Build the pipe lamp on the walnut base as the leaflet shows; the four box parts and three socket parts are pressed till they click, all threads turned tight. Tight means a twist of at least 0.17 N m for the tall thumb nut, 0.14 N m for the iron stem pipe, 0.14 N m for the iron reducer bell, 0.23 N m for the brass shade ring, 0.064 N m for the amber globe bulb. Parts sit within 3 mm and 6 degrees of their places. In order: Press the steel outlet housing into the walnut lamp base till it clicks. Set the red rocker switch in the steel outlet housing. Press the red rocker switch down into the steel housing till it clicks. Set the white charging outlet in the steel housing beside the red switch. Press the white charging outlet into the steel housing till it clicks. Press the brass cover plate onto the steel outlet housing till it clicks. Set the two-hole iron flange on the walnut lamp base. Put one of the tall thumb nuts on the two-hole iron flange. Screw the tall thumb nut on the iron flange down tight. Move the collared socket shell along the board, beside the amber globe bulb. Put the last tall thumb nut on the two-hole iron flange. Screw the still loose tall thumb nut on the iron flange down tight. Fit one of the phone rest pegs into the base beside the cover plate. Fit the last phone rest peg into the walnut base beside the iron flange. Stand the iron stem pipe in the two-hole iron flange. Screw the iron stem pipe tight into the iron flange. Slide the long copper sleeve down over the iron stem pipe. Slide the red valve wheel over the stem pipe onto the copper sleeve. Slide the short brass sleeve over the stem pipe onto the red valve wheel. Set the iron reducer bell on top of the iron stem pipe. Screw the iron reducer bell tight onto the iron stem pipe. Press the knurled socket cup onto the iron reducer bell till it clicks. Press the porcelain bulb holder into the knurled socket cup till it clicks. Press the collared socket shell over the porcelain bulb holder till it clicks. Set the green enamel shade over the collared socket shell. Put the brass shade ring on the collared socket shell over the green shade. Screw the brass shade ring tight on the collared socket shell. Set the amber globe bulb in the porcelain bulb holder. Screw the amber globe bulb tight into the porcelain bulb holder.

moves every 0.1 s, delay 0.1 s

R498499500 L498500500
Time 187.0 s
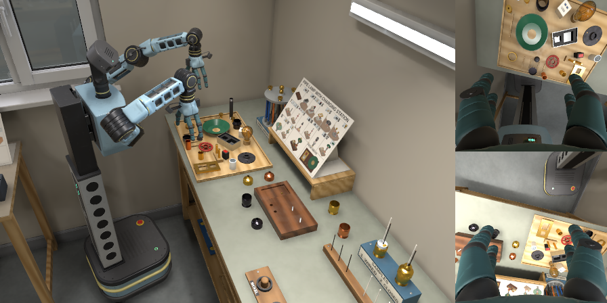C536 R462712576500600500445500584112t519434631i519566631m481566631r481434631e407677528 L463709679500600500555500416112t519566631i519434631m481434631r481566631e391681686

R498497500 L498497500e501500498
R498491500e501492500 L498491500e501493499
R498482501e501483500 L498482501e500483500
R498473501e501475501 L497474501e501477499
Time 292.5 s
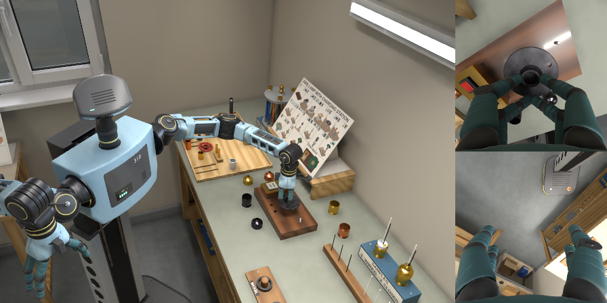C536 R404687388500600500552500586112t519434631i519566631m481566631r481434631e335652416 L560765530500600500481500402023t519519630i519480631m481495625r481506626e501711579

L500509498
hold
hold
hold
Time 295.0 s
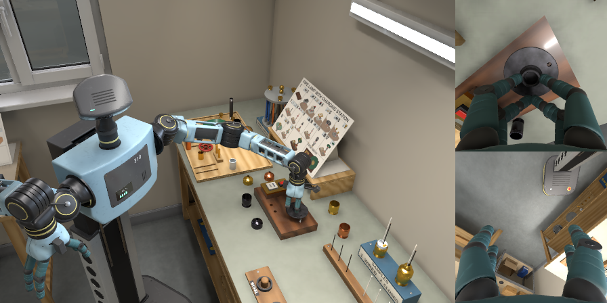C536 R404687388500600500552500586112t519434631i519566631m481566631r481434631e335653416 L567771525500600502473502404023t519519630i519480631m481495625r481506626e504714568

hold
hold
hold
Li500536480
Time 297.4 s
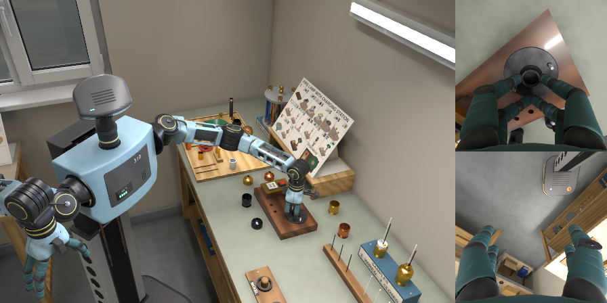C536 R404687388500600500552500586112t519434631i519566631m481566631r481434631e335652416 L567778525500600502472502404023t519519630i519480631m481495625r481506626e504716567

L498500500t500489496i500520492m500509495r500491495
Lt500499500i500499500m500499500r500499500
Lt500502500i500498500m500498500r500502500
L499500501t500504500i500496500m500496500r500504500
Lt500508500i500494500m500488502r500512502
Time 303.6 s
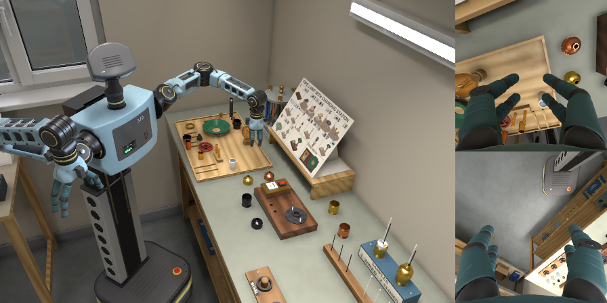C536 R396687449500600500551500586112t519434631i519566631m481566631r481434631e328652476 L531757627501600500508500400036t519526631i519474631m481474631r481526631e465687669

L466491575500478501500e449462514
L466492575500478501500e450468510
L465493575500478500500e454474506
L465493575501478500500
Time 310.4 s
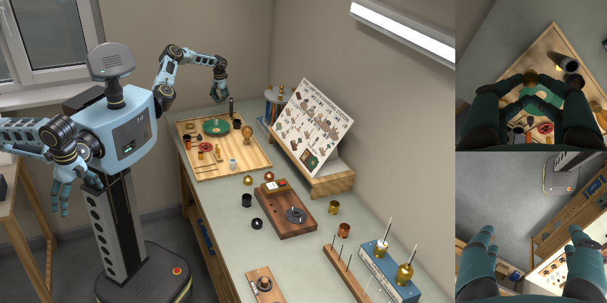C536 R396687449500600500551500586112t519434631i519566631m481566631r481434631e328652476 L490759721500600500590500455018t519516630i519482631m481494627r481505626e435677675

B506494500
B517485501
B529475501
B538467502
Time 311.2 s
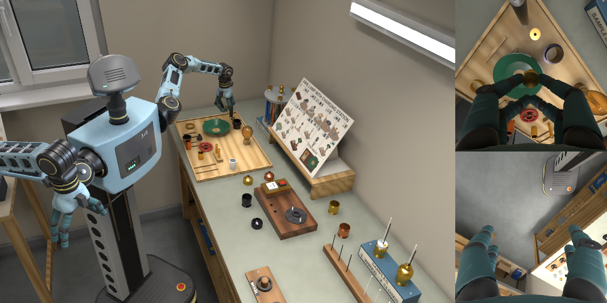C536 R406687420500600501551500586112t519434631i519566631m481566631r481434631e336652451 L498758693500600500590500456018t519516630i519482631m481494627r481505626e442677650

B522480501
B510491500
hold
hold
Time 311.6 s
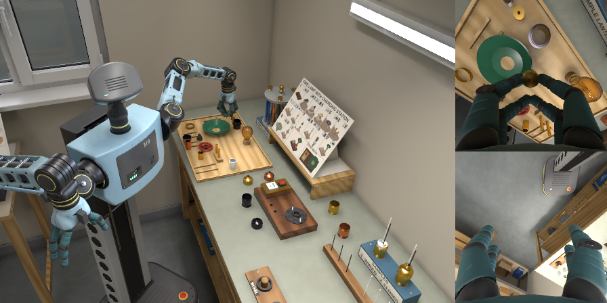C536 R409687410500600500550500586112t519434631i519566631m481566631r481434631e340652438 L501758683500600500590500456018t519516630i519482631m481494627r481505626e446677638

hold
hold
hold
hold
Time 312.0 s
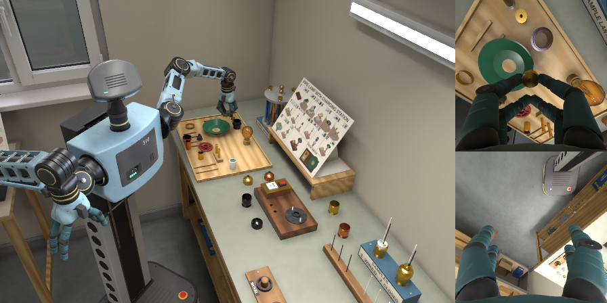C536 R409687412500600500550500586112t519434631i519566631m481566631r481434631e340652438 L501759685500600500590500456018t519516630i519482631m481494627r481505626e446677638

hold
hold
hold
hold
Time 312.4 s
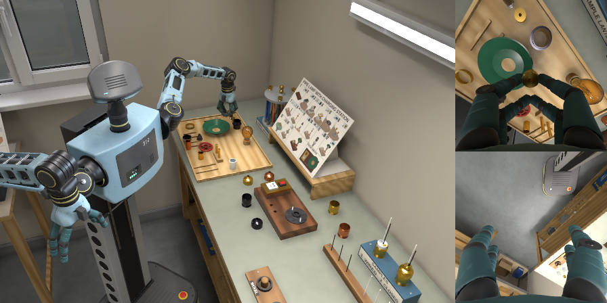C536 R409687411500600500550500586112t519434631i519566631m481566631r481434631e340652438 L501759684500600500590500456018t519516630i519482631m481494627r481505626e446677638

hold
hold
L503497492500498500500
L507495484500495500500
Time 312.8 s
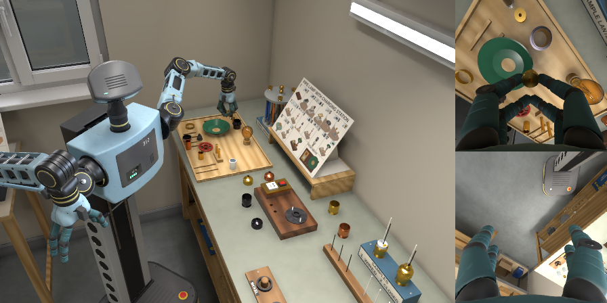C536 R409687411500600500550500586112t519434631i519566631m481566631r481434631e340652438 L501759684500600500590500457018t519516630i519482631m481494627r481505626e446677638

L512492473500491500500
L517490464500487500500
L522488453500482500500
L527488444500478500500
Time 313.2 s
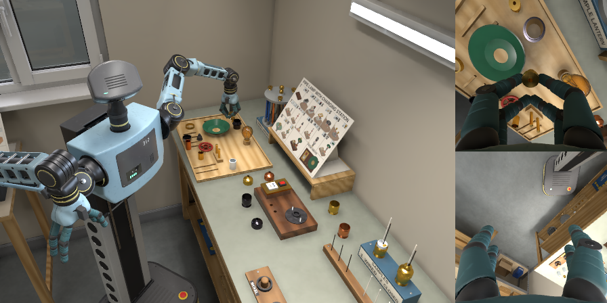C536 R409687412500600500550500586112t519434631i519566631m481566631r481434631e340652438 L505756676500600500594500466018t519516630i519482631m481494627r481505626e446674637

L531490436500474500500t500485495
L534494430499471500500e514485493
L535498427499468499500
L536501425499467499500
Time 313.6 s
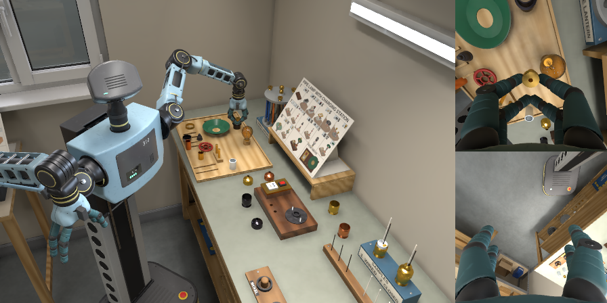C536 R409687411500600500550500586112t519434631i519566631m481566631r481434631e340652438 L515753655500600501600500495018t519517631i519482631m481494627r481505626e449667634

L536503426499466499500
L536505425499465500500
L536506425499464500500
L535506425499464500500e540515494
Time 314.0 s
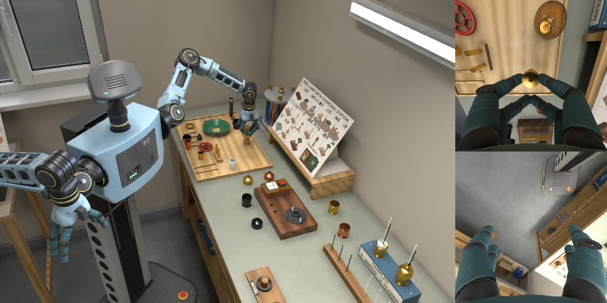C536 R409687411500600500550500586112t519434631i519566631m481566631r481434631e340652438 L529755628500600501592500539018t519517631i519482631m481494627r481505626e461665631

L535506426499463499500e540523495
L535506426499463499500
L536505426499463499500
L536506425499464499500
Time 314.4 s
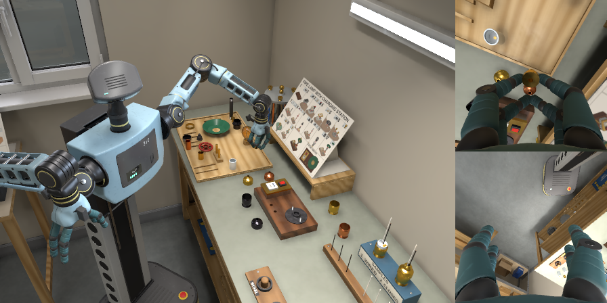C536 R409687411500600500550500586112t519434631i519566631m481566631r481434631e340652438 L541757603499600501569500572018t519517631i519482631m481494627r481505626e475674629

L536506427499463499500
L535507429499463499500e542617469
L535506430499462499500
L535505427500464499500
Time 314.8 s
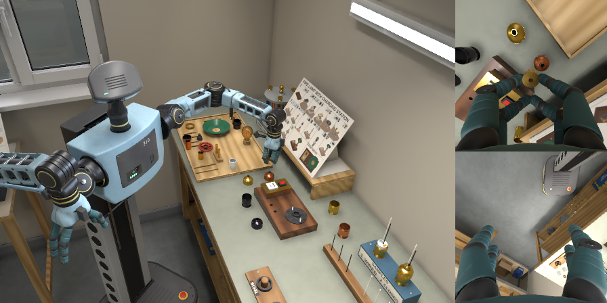C536 R409687411500600500550500586112t519434631i519566631m481566631r481434631e340652438 L553759580499600499533501594018t519517631i519482631m481494627r481505626e489708622

L535504423501467499500
L534504424501469499500
L532504429501472499500
L529504436501475498500
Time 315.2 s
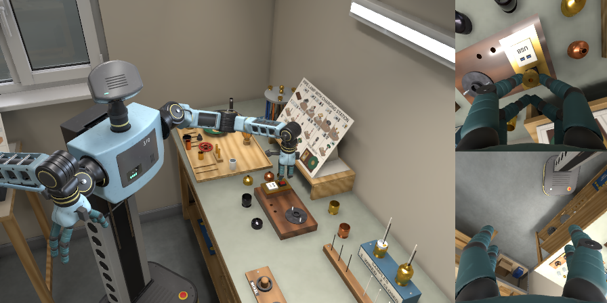C536 R409687411500600500550500586112t519434631i519566631m481566631r481434631e340652438 L564761558499600500501500600018t519517631i519482631m481494627r481505626e500720603

L526504444501479498500
L522505452501482498500
L518507462500486498500
L514508471500489498500
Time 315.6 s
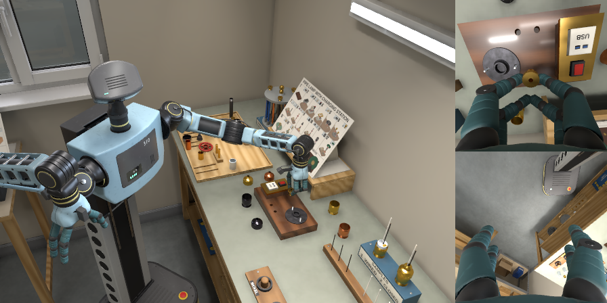C536 R409687411500600500550500586112t519434631i519566631m481566631r481434631e340652438 L573764538499600500474500597018t519517631i519482631m481494627r481505626e508719577

L509511483500493499500
L504511492
L501509499
hold
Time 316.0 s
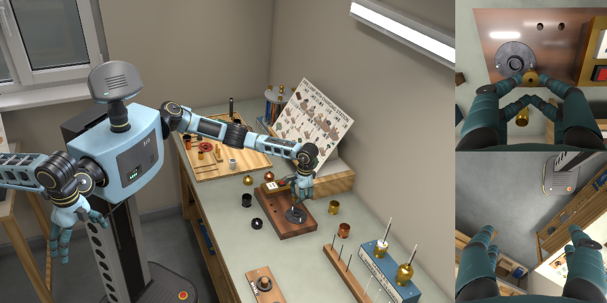C536 R409687411500600500550500586112t519434631i519566631m481566631r481434631e340652438 L575767534499600500468500595018t519517631i519482631m481494627r481505626e509718571

hold
hold
hold
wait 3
L499499502
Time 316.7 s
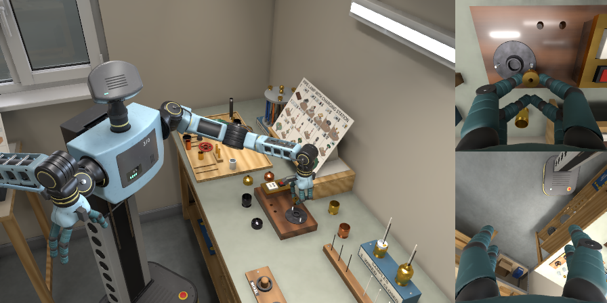C536 R409687411500600500550500586112t519434631i519566631m481566631r481434631e340652438 L575768534500600500468500595018t519517631i519482631m481494627r481505626e509719571

hold
L499499501
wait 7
L495502500499500500500
L492504499
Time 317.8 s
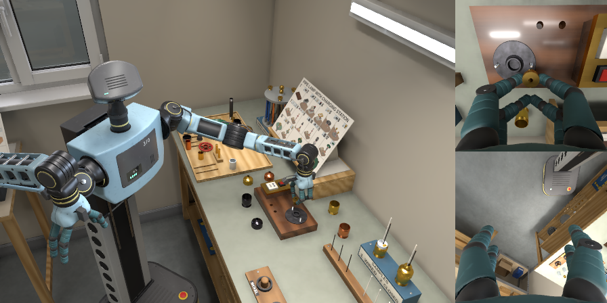C536 R409687411500600500550500586112t519434631i519566631m481566631r481434631e340652438 L575768534500600500468500595018t519517631i519482631m481494627r481505626e509719571

L492506500
L495507500
Li500526487
hold
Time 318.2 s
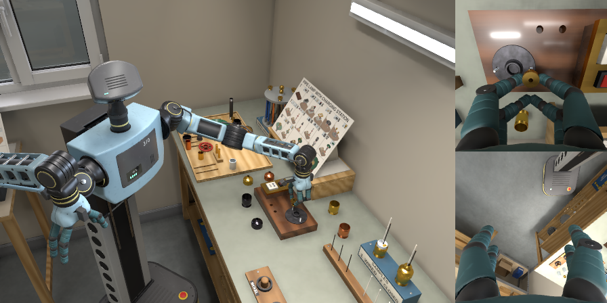C536 R409687411500600500550500586112t519434631i519566631m481566631r481434631e340652438 L573770534500600500468500595018t519517631i519482631m481494627r481505626e508721573

hold
hold
hold
L498500501499500500500
hold
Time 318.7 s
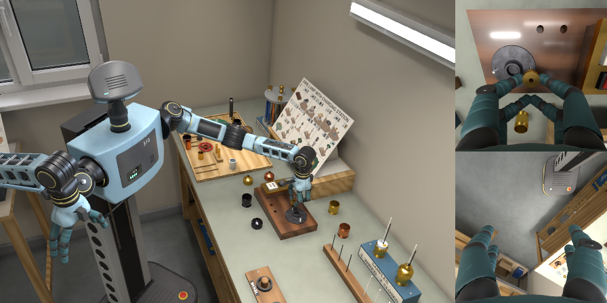C536 R409687411500600500550500586112t519434631i519566631m481566631r481434631e340652438 L573770534500600500468500595018t519517631i519483631m481494627r481505626e508721573

L499502500
L499503501
L499504501
L499504501
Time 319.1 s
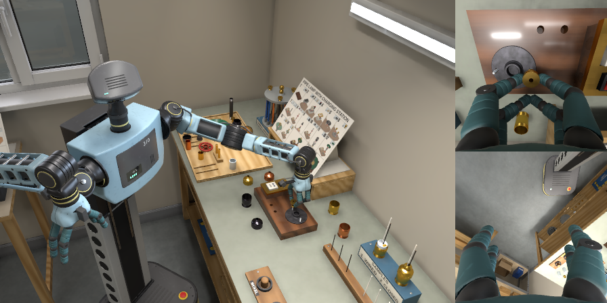C536 R409687411500600500550500586112t519434631i519566631m481566631r481434631e340652438 L573771534500600499468501595018t519517631i519483631m481494627r481505626e507721573

L499505501
L499506500
L499507500
L499506500
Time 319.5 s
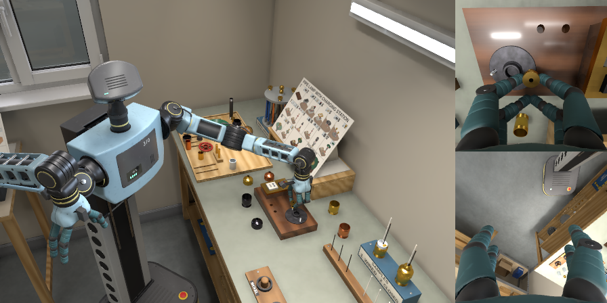C536 R409687411500600500550500586112t519434631i519566631m481566631r481434631e340652438 L573773534500600499468501595018t519517631i519483631m481494627r481505626e507722573

L499505501
L499503501
hold
hold
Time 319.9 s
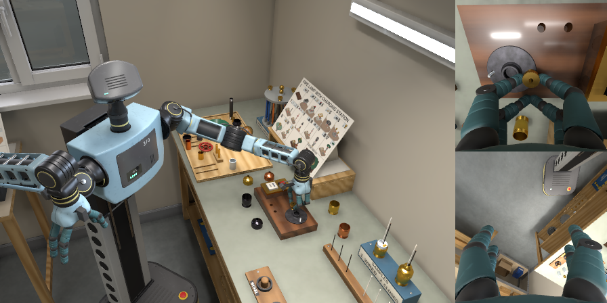C536 R409687411500600500550500586112t519434631i519566631m481566631r481434631e340652438 L573775534500600499468501595018t519517631i519483631m481494627r481505626e507722573

hold
L499501498500514500500
L500501496500529500500
L500501492500548500500i500525488m500511495r500490495
L498501490500560499500
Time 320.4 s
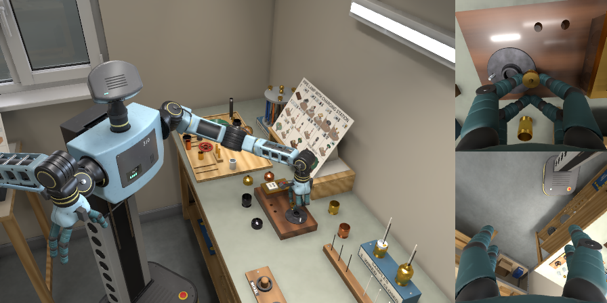C536 R409687411500600500550500586112t519434631i519566631m481566631r481434631e340652438 L574775533499600499486501599018t519517631i519483631m481494627r481505626e508721571

L497500489500567499500
L494501490500570499500
L492501491500571500500
L491501493500571500500
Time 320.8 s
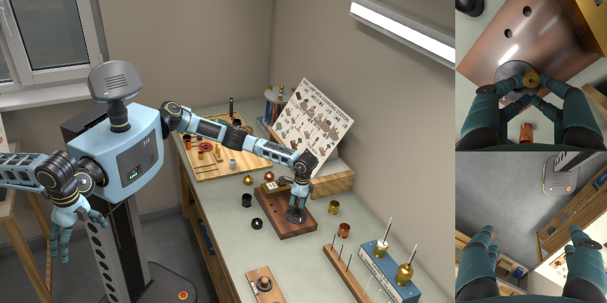C536 R409687411500600500550500586112t519434631i519566631m481566631r481434631e340652438 L573775529500600500557500582018t519517631i519483630m481494627r481505627e508719571

L489501494500571500500
L488501496500571500500e499504508
L487501499500572500500e498505511
L487501501499572500500
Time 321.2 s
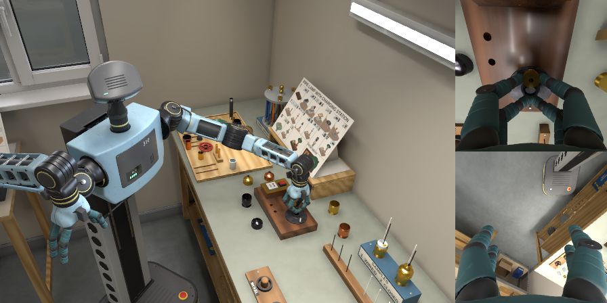C536 R409687411500600500550500586112t519434631i519566631m481566631r481434631e340653438 L570775527500600501599500515018t519517631i519483631m481494627r481505627e508720573

L488501503500572501500
L489501506500571501500
L490501508500571501500
L492501509500571500500
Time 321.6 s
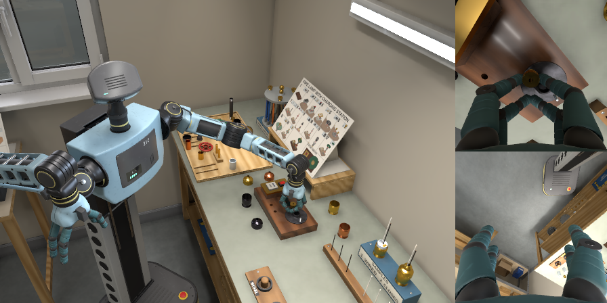C536 R409687411500600500550500586112t519434631i519566631m481566631r481434631e340652438 L566775528500600501579500439018t519517631i519483631m481494627r481505627e508720578

L493501511499571500500
L496501512500572500500
L498501512500572501500
L500501512500571501500
